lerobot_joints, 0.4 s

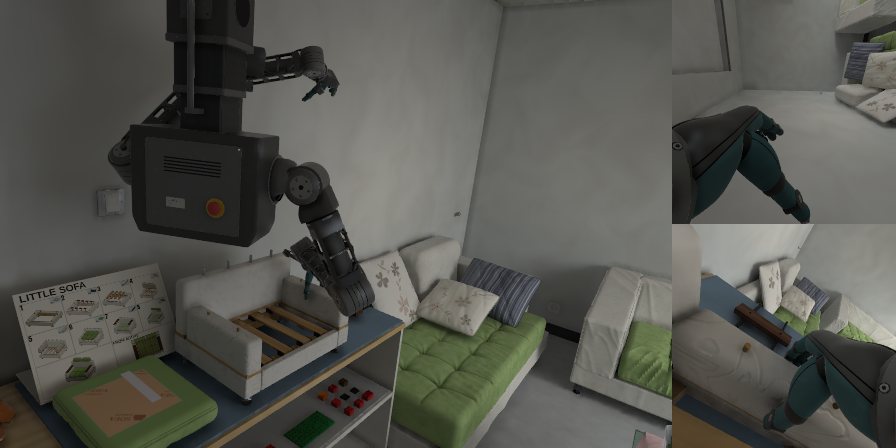R joints 2 29 -35 112 -9 -81 68, 452 -199 200, 0 2 -100, 89 -45 -1, 73, tips 15 3 125, 21 91 126, 4 91 125, -12 90 122. L joints 133 -8 -84 68 57 -89 20, 530 -138 911, 67 51 -54, -71 65 -27, 96, tips 15 12 123, 21 -106 124, 4 -106 125, -13 -107 122. Torso joints 585. Base. Camera -1032 -534 864, 95 18 -25, 21 -97 9
{"right_j1.pos": 1.8, "right_j2.pos": 28.7, "right_j3.pos": -34.6, "right_j4.pos": 112.3, "right_j5.pos": -8.7, "right_j6.pos": -80.5, "right_j7.pos": 68.3, "right_grip.pos": 76, "right_thumb_x.pos": 15.2, "right_thumb_y.pos": 2.6, "right_thumb_z.pos": 124.6, "right_index_x.pos": 21.5, "right_index_y.pos": 90.5, "right_index_z.pos": 125.7, "right_middle_x.pos": 3.6, "right_middle_y.pos": 90.5, "right_middle_z.pos": 125.2, "right_ring_x.pos": -12.4, "right_ring_y.pos": 90.1, "right_ring_z.pos": 121.7, "left_j1.pos": 133.3, "left_j2.pos": -8.4, "left_j3.pos": -83.8, "left_j4.pos": 67.7, "left_j5.pos": 57.3, "left_j6.pos": -88.8, "left_j7.pos": 19.6, "left_grip.pos": 100, "left_thumb_x.pos": 15.1, "left_thumb_y.pos": 12.0, "left_thumb_z.pos": 123.1, "left_index_x.pos": 21.1, "left_index_y.pos": -105.7, "left_index_z.pos": 124.2, "left_middle_x.pos": 4.0, "left_middle_y.pos": -106.2, "left_middle_z.pos": 125.3, "left_ring_x.pos": -12.5, "left_ring_y.pos": -106.9, "left_ring_z.pos": 121.5, "t1.pos": 584.9, "forward.pos": 0.0, "left.pos": 0.0, "turn_left.pos": 0.0}

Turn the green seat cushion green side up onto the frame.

{"right_j1.pos": 2.2, "right_j2.pos": 29.0, "right_j3.pos": -33.8, "right_j4.pos": 114.8, "right_j5.pos": -7.7, "right_j6.pos": -83.0, "right_j7.pos": 67.2, "right_grip.pos": 76, "right_thumb_x.pos": 15.2, "right_thumb_y.pos": 2.0, "right_thumb_z.pos": 124.6, "right_index_x.pos": 21.4, "right_index_y.pos": 90.6, "right_index_z.pos": 125.6, "right_middle_x.pos": 3.6, "right_middle_y.pos": 91.5, "right_middle_z.pos": 125.2, "right_ring_x.pos": -12.3, "right_ring_y.pos": 90.6, "right_ring_z.pos": 121.7, "left_j1.pos": 133.3, "left_j2.pos": -8.4, "left_j3.pos": -83.7, "left_j4.pos": 67.7, "left_j5.pos": 57.3, "left_j6.pos": -88.8, "left_j7.pos": 19.6, "left_grip.pos": 100, "left_thumb_x.pos": 15.0, "left_thumb_y.pos": 12.0, "left_thumb_z.pos": 123.1, "left_index_x.pos": 21.1, "left_index_y.pos": -105.7, "left_index_z.pos": 124.2, "left_middle_x.pos": 4.0, "left_middle_y.pos": -106.2, "left_middle_z.pos": 125.3, "left_ring_x.pos": -12.6, "left_ring_y.pos": -106.9, "left_ring_z.pos": 121.5, "t1.pos": 584.9, "forward.pos": 0.1, "left.pos": 0.0, "turn_left.pos": 0.0}
